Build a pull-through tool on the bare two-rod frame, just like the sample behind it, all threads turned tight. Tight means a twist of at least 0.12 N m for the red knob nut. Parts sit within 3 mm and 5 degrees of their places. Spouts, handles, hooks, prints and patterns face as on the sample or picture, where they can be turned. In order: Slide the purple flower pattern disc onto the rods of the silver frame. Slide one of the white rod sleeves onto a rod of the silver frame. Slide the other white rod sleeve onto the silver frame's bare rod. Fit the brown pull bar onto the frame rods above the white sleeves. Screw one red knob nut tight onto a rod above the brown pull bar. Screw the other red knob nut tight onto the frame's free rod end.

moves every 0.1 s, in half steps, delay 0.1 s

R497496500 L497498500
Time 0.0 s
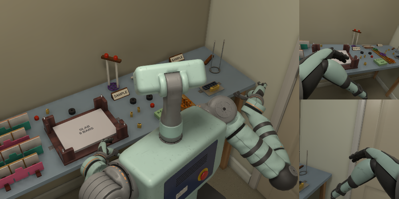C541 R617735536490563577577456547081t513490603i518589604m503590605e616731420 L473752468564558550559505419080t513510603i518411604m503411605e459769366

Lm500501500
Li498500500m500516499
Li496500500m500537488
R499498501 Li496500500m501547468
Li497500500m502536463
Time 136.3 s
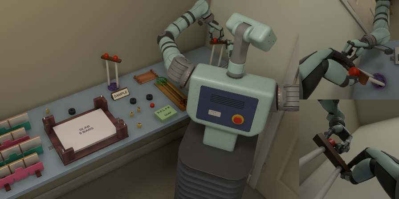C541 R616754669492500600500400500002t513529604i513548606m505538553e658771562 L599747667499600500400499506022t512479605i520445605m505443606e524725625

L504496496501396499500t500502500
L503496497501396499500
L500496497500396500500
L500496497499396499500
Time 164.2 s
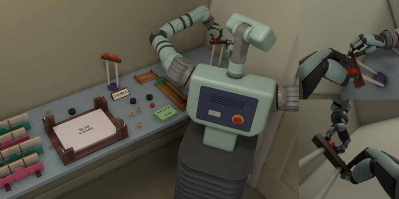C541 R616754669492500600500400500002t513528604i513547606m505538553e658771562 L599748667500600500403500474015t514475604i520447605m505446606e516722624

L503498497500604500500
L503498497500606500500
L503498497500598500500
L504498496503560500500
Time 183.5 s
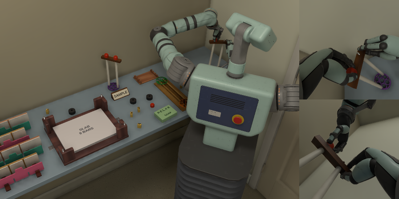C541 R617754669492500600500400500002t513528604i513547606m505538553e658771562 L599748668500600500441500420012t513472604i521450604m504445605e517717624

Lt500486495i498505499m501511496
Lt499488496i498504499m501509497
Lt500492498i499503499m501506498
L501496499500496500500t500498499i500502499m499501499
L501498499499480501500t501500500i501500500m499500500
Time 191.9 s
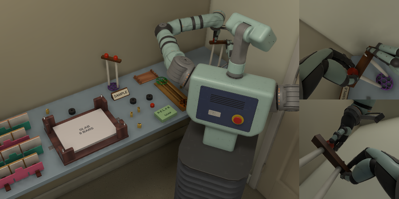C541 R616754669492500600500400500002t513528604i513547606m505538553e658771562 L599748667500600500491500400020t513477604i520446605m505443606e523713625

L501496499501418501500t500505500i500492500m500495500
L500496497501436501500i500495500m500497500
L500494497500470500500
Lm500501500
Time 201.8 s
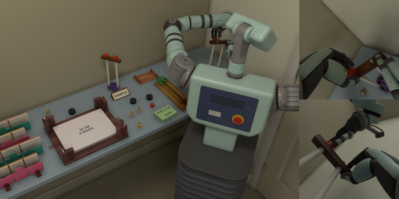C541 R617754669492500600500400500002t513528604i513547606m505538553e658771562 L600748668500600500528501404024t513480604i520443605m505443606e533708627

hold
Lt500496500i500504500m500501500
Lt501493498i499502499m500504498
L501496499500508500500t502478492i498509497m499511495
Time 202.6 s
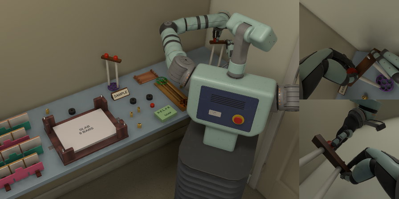C541 R617754669492500600500400500002t513528604i513547606m505538553e658771562 L600748668499600500499500400012t516473603i520450604m504447605e528711626

L500496497500570500500t498477490i497511496m501515493
L500496497500566500500t495482493i497508497m501512495
L503496497500540500500t493487495i497506498m502510496
L504496496500514500500t490487495
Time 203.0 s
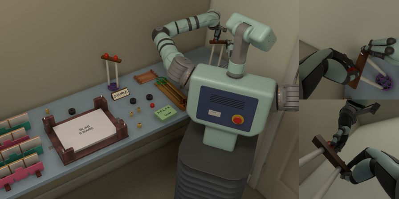C541 R617754669492500600500400500002t513528604i513547606m505538553e658771562 L599748668500600501453501412009t521471603i521450604m504448605e519717625

Lt489488495m501509496
L501496496t488488496i499507498
Lt492491497i500505498m500506497
L501496496499498499500t497497499i500502499m500502499
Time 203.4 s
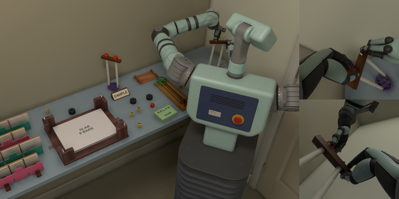C541 R617754669492500600500400500002t513528604i513547606m505538553e658771562 L600748668500600501451501413010t520472603i520449604m504448605e518718624

L501496496500488500500t501500500i500499500m500499500
L501496496499454501500t500501500i499498500
L503498494499418501500t500502500i499498500m500498500
L503498497500400500500t499502500i500497500m500498500
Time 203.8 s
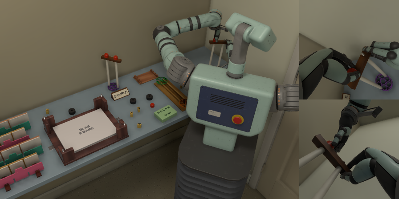C541 R616754669492500600500400500002t513528604i513547606m505538553e658771562 L599748668500600500473500404014t521474604i520448604m504446605e520716625

Rt503530485 L501496499501402501500t499505500i500494500m500494500
L501494499503438503500t496507501i500494501m501493500
Lt494506501i500495501m501495500
L497496497501496501500i501497500
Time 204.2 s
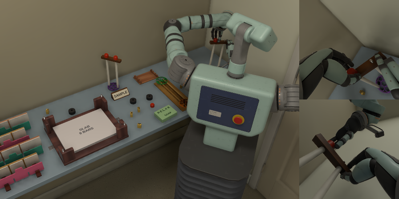C541 R617754669492500600500400500002t513528604i513547606m505538553e658771562 L600748668500600500528500404026t519480604i519442605m504440605e533708627

Lt496502500i501498500
Lm501500500
L501496499t498501500
Lt499497500i500501500m500502500
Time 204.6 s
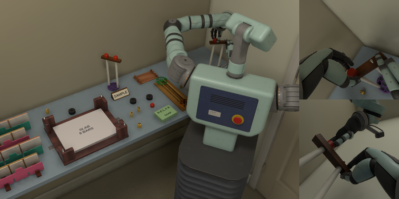C541 R616754669492500600500400500002t513528604i513547606m505538553e658771562 L600748668500600501529501404030t514482604i520439605m505439605e533708627

L500496497t499495500i500504500m500505500
L497498494
Lt500496500i500505500m500505500
Lt500496500i500505500m500505500
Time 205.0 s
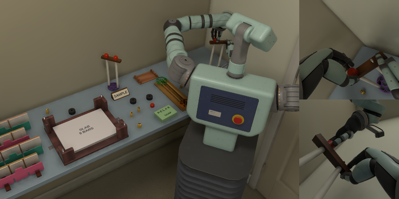C541 R617754669492500600500400500002t513528604i513547606m505538553e658771562 L599748667500600501529501404022t513478604i520443605m505443605e533708627

Lt500496500i500505500
Lt500495499i499502500m500503499
Lt502479492i498508497m499509495
L501496496500506500500t504467484i498514494m499516492
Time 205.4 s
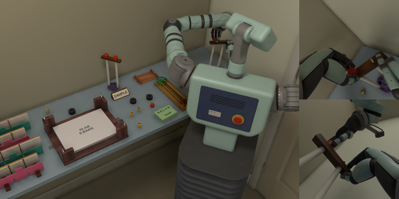C541 R617754669492500600500400500002t513528604i513547606m505538553e658771562 L599748667500600501529501404017t513476605i520447605m505445606e533708627

L500496497500530500500t503472487i498512495m499514493
L500496497500554500500t502479492i498509497m500512495
L500496497500566500500
L500496497500570500500t499481492
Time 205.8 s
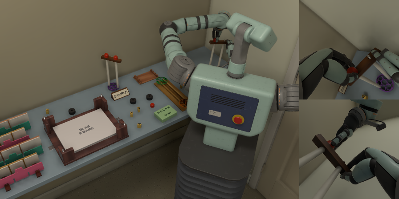C541 R617754669492500600500400500002t513528604i513547606m505538553e658771562 L599748667499600501501501400014t516473604i519447605m504446605e528711626

L500496497500570500500
L501496496500566500500t495479491i499511496
L503496497500544500500t493477490i499513495m500510495
hold
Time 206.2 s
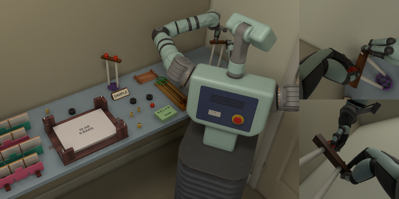C541 R617754669492500600500400500002t513528604i513547606m505538553e658771562 L599748668500600501454501411012t520472603i519447605m504448604e519717625

Lt491477490
Lt490478490m501510495
hold
R493496496501500496500 L494498491501502496500t488479490
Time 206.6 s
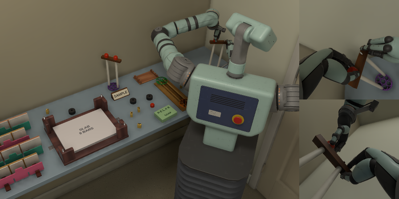C541 R617754669492500600500400500002t513528604i513547606m505538553e658771562 L599748668500600501452501413012t520472603i519447605m504448604e518718624

R486496494502500493500 L486500488503502492500
R482496493503500492500 L483502488503500492500t487479490i500512495m501509495
R483498491504500490500 L483502488503500492500
R489498494 L490500490
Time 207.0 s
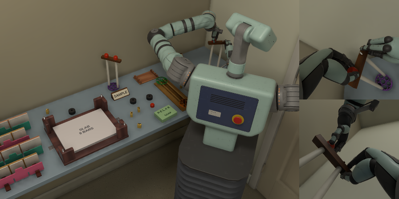C541 R614754668492499600495400498002t513528604i513547606m505538553e658771562 L596749667506600503452505413012t518472603i520447605m505447604e513719623

Lt490477489i498512496m500513494
Lt491475488m500515494
Li497512496m500515493
Rt502525490i506471484 Lt495479491i498510497m500513495
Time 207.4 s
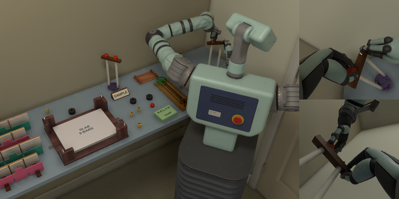C541 R613754668492498600493400498002t513528604i513547606m505538553e657771562 L595749666507600504452507413012t515472603i520447605m505445605e511720622

Rt501510497i502488496 Lt497492497i500504499m500505498
Rt500499500i500501500 Lt500501500i501500500m500500499
Rt500499500 Lt500502500i500499500m500499500
Rt500498500i500501500 Lt499502500i500498500m500498500
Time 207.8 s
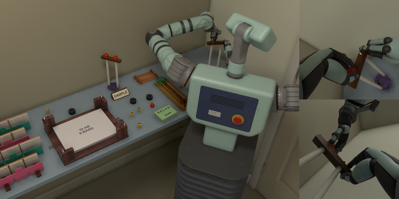C541 R613754668492498600493400498004t513527605i513550606m505538553e657771562 L595749666507600504452507413015t517473603i521446605m505445605e511720622

Rt500498500i500501500 Lt499502500i500498500m500498500
Rt500495500i499504499m500500501 Lt498506500i500495500m500495500
Rt500491500i499511498m500499504 Lt497512501i500491500m501490500
Rt500487500i500516498m500499503 Lt497510501m501493500
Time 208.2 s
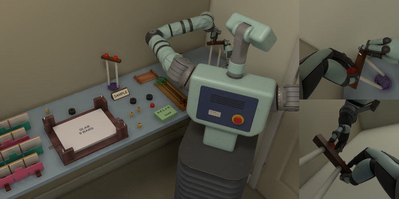C541 R613754668492498600493400498009t513524605i513552606m506538553e657771562 L595749666507600503451506413023t516477604i521443605m505441605e511720622

Rt500491500i500512500m500499506 Li499495500
Rm500500505
Rm500500505 Lt499501500
Rm500500503
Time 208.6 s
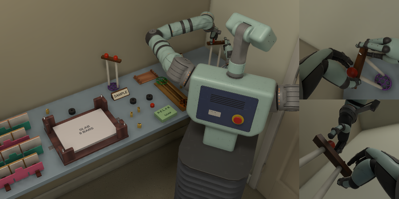C541 R613754668492498600493400498025t512514605i513566605m506537559e657771562 L595749666507600503451506413037t513486604i520436605m506435605e511720622

Rm500500502
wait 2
Rt500495500i500504500 L500474497
R502496493 L500452497
R503496477i500504500 L494446494500502503500
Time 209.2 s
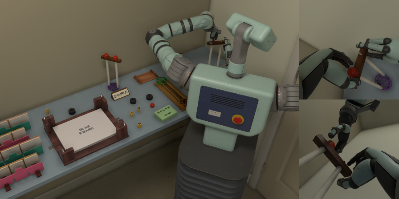C541 R613754668492498600493400498027t512512605i513567606m506537562e657771562 L595747666507600503452506413037t513486604i520436605m506435605e511719622

R505496459 L480450488501504507500
R501494449499498499500 L451462481501508516500
R492488449497496500500 L423476475501512524500
R474474456494490500500 L408486472500514528500
